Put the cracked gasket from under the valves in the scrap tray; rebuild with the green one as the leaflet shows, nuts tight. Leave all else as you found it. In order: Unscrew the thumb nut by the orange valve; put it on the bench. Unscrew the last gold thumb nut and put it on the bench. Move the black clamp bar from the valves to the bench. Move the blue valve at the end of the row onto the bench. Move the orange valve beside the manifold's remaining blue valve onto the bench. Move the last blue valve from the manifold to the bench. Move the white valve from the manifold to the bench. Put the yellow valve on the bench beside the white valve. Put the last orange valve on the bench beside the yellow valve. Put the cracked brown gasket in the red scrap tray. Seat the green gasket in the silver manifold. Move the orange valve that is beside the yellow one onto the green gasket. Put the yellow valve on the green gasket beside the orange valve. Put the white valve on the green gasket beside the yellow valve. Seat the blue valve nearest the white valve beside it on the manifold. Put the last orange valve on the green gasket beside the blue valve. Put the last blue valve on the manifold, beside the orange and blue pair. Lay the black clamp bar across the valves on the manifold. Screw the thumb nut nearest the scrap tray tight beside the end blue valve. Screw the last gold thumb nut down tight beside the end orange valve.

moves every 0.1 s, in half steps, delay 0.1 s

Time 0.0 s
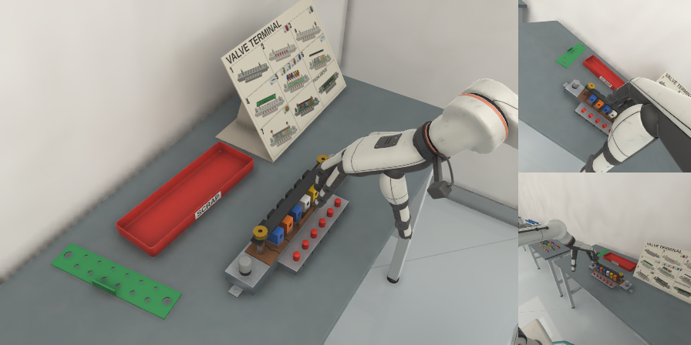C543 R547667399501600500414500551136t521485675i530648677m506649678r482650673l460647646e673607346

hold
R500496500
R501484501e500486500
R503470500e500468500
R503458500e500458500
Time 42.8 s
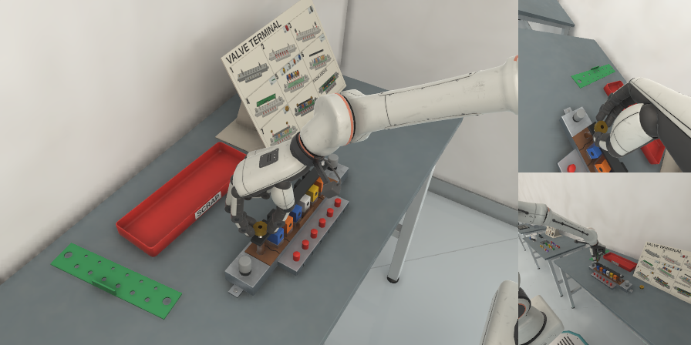C543 R501685409500600500400500509021t522545676i534588678m509587678r486557587l470557578e615576365

R449486542500530500500
R440498550500536500500r499501496l500501497
R437510550501538501500
R444522546501536501500
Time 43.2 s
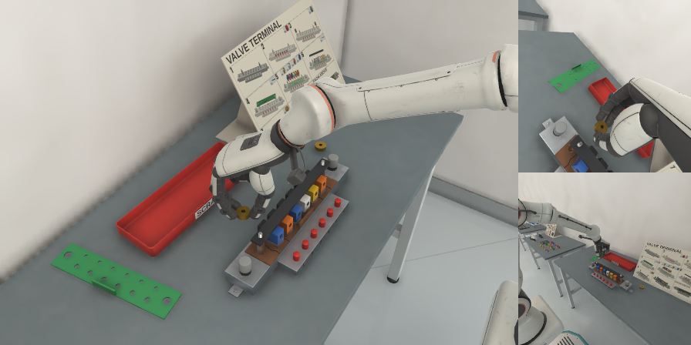C543 R491682417501600499404501529021t522545676i534588678m509587678r486558582l470558574e608579368

R459552535504532502500r500502499l500501499
R474580522504528502500
R488598508503520503500
R497596503503512503500t500511497r499502499
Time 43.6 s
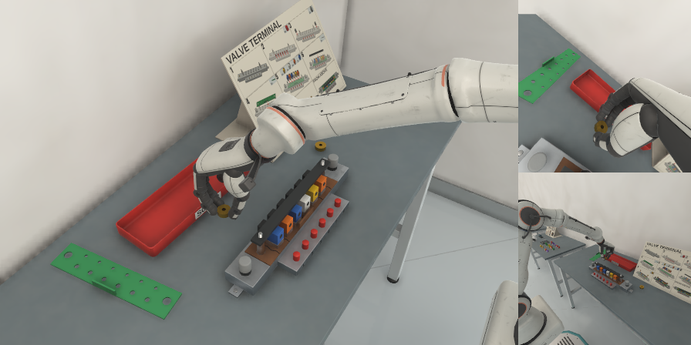C543 R481693425501600499414502552021t522545676i534588678m509587678r486560580l469560572e596585372

R503576497
R503552497501502501500
R504524499
hold
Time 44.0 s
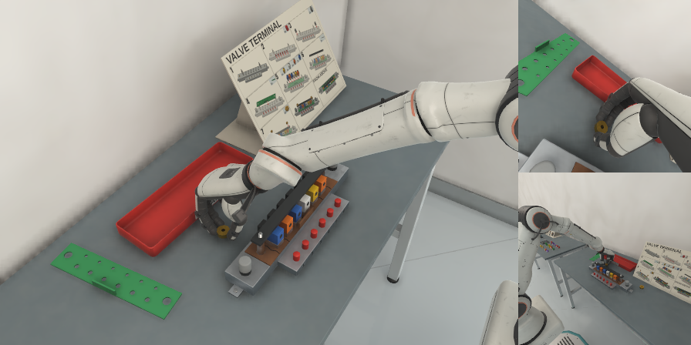C543 R480710425500600499417501556021t521545676i534588678m509587678r485561580l469560572e589589375

R503500500
hold
Rt500509498i499496499m500496499
Rt500503500i500499500m500499500
Rt500499500i500501500m500501500
Rt500499500i500501500m500502500
Rt500499500i500502500m500502500
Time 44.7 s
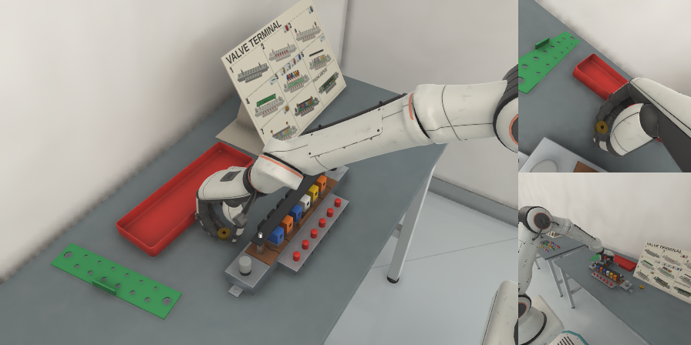C543 R481711425500600500418500557024t521543677i534588678m509588678r485561579l469560572e589589375

Rt500498500i500503500m500503500
Rt500494500i500506500m500506500r500499502l500499502
Rt500490500i500508500m500509500r500500505l500500504
Rt500489500r500498505l500498505
Rt501491500r500497509l502497508
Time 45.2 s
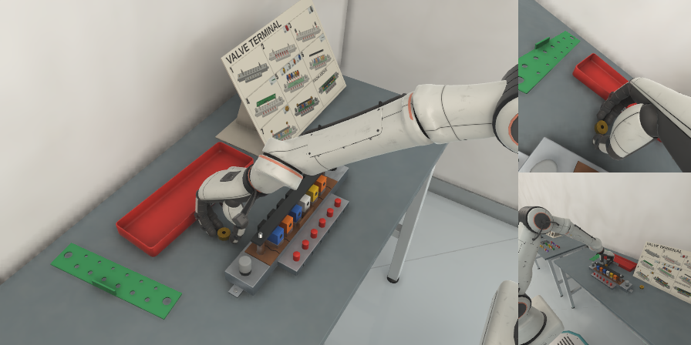C543 R481711425500600499418501557035t521539677i534595678m509594678r485560582l468559574e589590375

Rl501498505
Rr500501505
R503496500r500500503l500500502
R503484500t500502500i500499500m500499500r500499503l501499503
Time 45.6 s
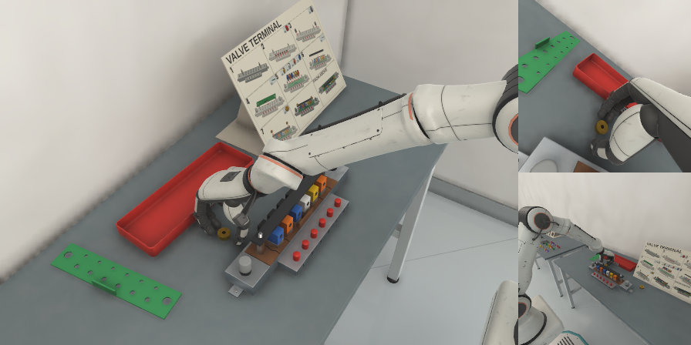C543 R481711425500600499418501557046t522531676i534598678m509598678r485558590l469557581e589590375

R501466501t500508499i500497499m500497499r500499501l501499501
R500442500t500513498i499495499m500495498r500500496l501500497
R501426499t499500500i500501500m500501500r500500501l501500501
R501418499t499497501i500503501
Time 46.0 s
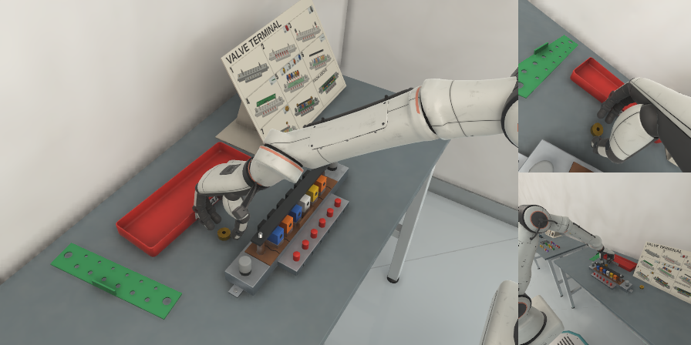C543 R481705426500600500418500557037t522537676i534595677m509595677r486557592l470556582e592588374

R503420500r500500503l500500503
R501436501l500500501
R503458500
R503480500
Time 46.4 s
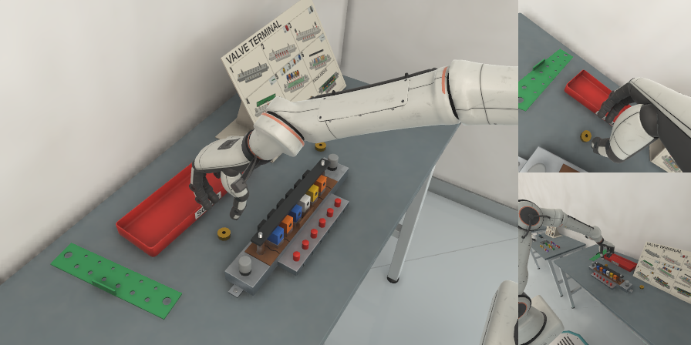C543 R481689425500600500418500557042t521534677i534598678m509598678r486557594l470556584e597584371

hold
hold
R500498500
hold
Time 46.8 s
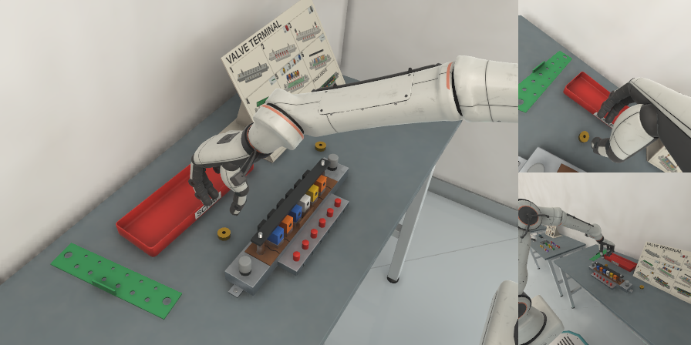C543 R481686425500600499418500557043t521534677i534598678m509598678r486557594l470556584e598583371

hold
Rt500495501i499508502m499495497
Rt500482503i496524504m498477481
Rt500465502i495539501m499466456
Rt501461498i493535497m501471443
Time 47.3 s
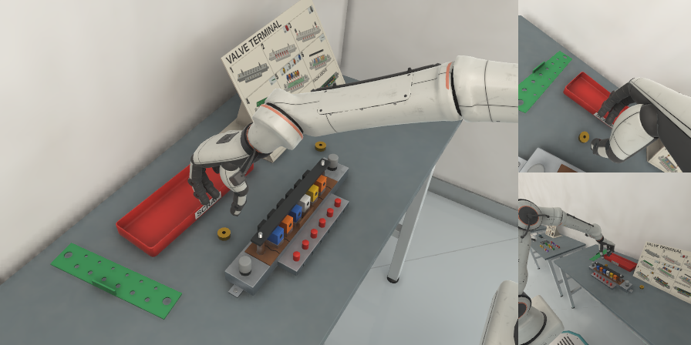C543 R480686425500600499417501557049t521528678i532608681m508589672r486557594l470556584e598583371

R503498500t501472497i492522496m502490456
Rt500483496i493513496m501499473
Rt500492498m500500488
Rt500496499m500499494
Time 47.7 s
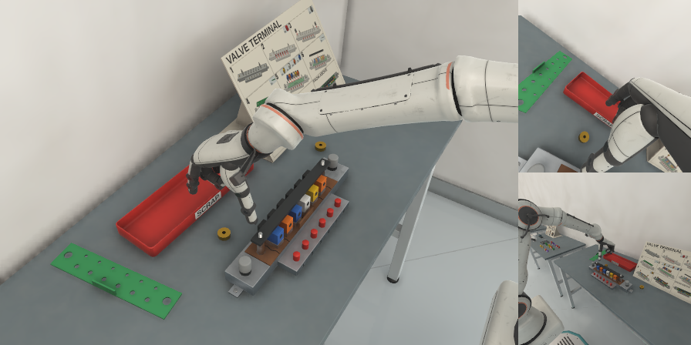C543 R481686425500600499418500557095t521488676i523645677m509563612r486557594l470556584e598583371

hold
Rt500507501i500497501
Rt500512502i500492502
Rt500514501i500489502
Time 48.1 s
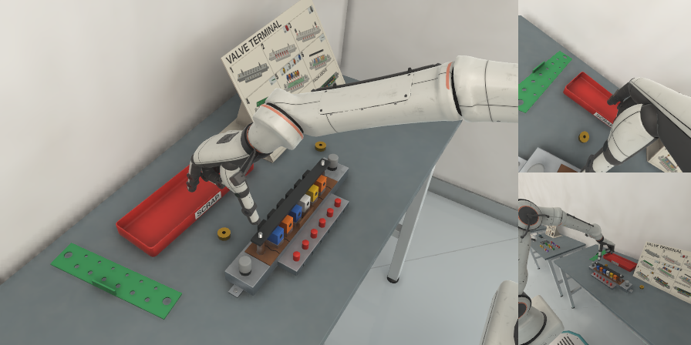C543 R481686425500600499417500557099t521485675i521648676m509562606r486557594l470556584e598583371

Rt500510501i500489501
Ri500489500
Ri500490500
Rt500501498i500490500
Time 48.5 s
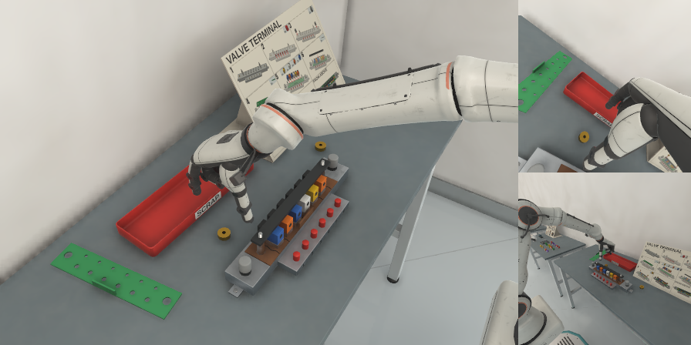C543 R481686425500600499417500557075t521501679i521633678m509562606r486557594l470556584e598583371

Rt500507499i500489500
Rt500509500i500490500
Rt500510500i500490499
Rt500510500i500489491
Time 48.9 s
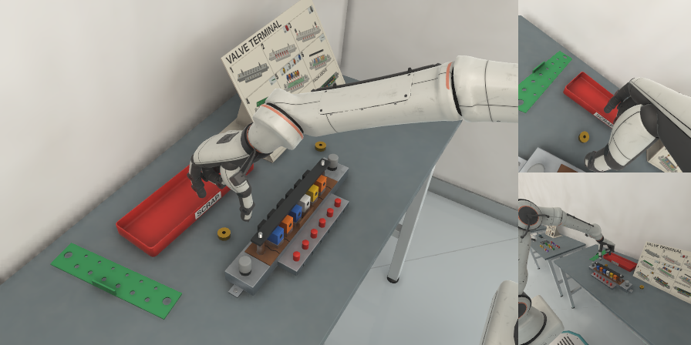C543 R481686425500600499417500557063t521506677i521619678m509562606r486557594l470556584e598583371

Rt500509500i501488485
Rt500509498i502488480
Rt500509493i502490487
Rt500510485i501490494
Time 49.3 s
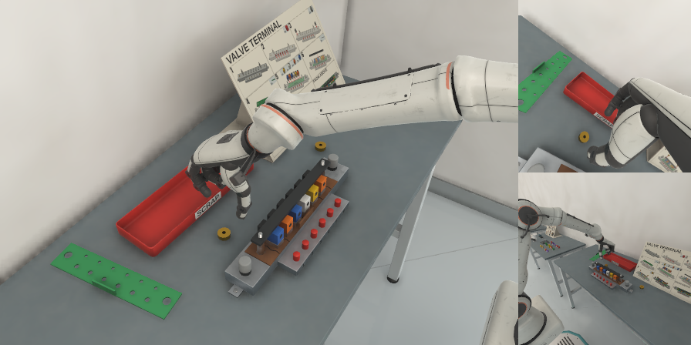C543 R481686425500600499417500557043t522518677i523603663m509562606r486557594l470556584e598583371

Rt501509483i500498499
Rt501510485i500496500
Rt502511492
Rt499499502i500498499
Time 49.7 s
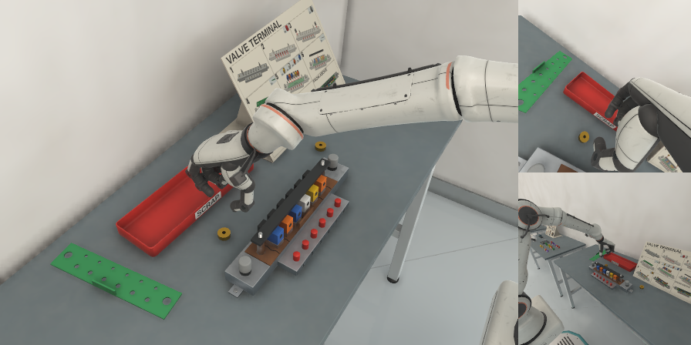C543 R481686425500600499417500556027t523531658i524596657m509562606r486557594l470556584e598583371

Rt500499502i501495498m500500497r500500498l501500498
Rt500498498i500499500m500501500r500500501l501500500
Rt501503496m500500501r500500501
Rr500500501
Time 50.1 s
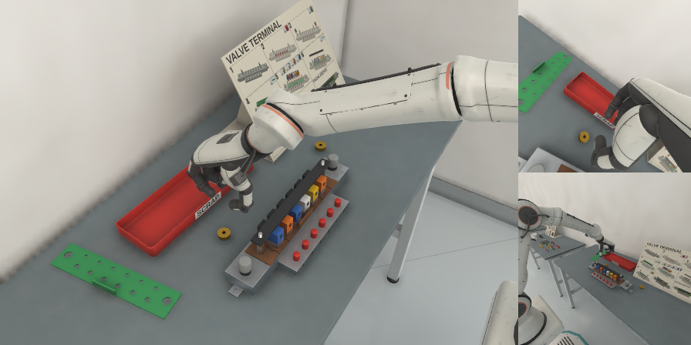C543 R481686425500600499418500557022t523534658i525592656m509562604r486557593l470556583e598583371

Rt501505499
R506498500i501498499m500500499r500500499
R520500504i500500499m500501500r500500499
R537500507r500501500
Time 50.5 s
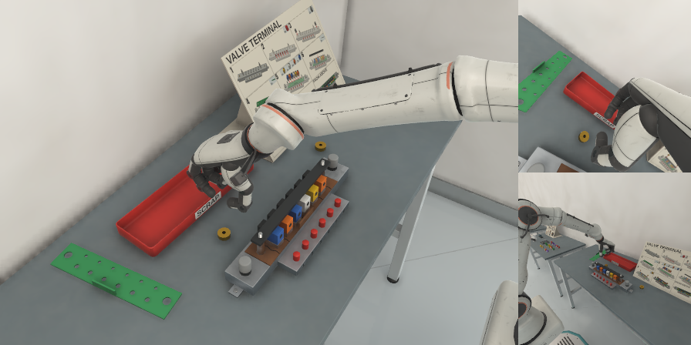C543 R481686425500600500417500556017t524539654i525592656m509562605r486557594l470556584e598583371

R559502514t500501500i499501500m500500501r500500501
R580504519
R591506522
R594506522501500499500
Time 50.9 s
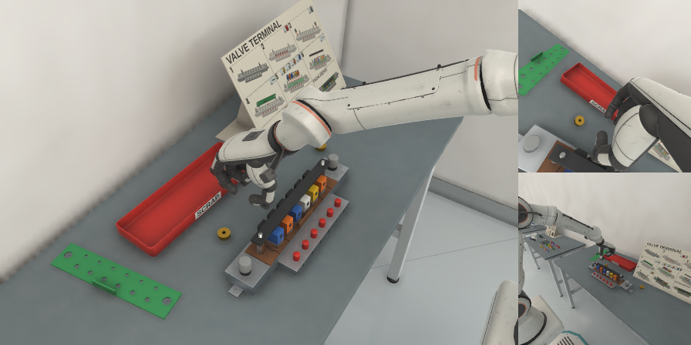C543 R495687429500600500417500556016t524540654i524593656m509562606r486557594l470556584e606580369

R593506521
R586506519
R567504514
R548502510
